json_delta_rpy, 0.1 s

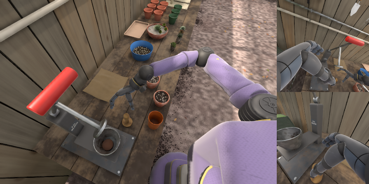R 551 -276 180, -3 58 -81, 100 7 1, 83, tips 17 -11 104, 26 92 107, 7 92 107. L 516 49 506, 0 -84 -54, -98 -9 15, 83, tips 17 11 104, 26 -92 107, 7 -92 107. Camera 433 -16 741, 8 -54 -84, -98 -18 2

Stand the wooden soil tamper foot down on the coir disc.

{"right": {"position": {"x": -4.2, "y": -14.6, "z": -10.3}, "rotation": {"roll": 1.3, "pitch": 0.2, "yaw": -1.0}}}
